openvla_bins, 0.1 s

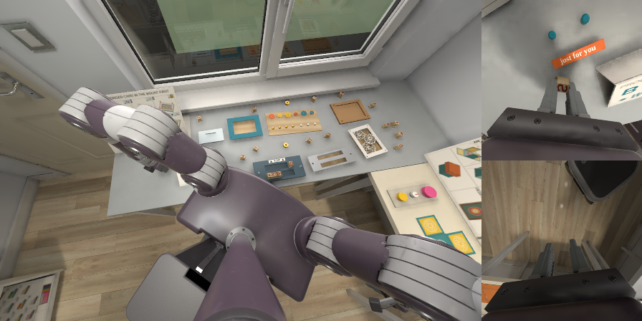R 453 419 574, 0 37 93, -50 -81 32, 32. L -405 43 838, 1 36 93, 91 38 -15, 21. Base. Camera 815, 0 -36 -93

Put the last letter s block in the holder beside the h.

128 128 128 128 128 128 86 128 126 122 128 128 128 0 128 128 128
